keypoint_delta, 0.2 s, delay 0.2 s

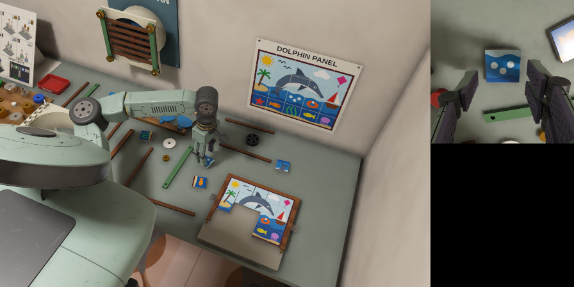R 7 991 806, 0 100 -1, -59 0 -81, 54. Base. Camera 1040, 3 76 65, 100 -4 0

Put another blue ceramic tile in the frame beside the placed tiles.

R501507497499500503499501503
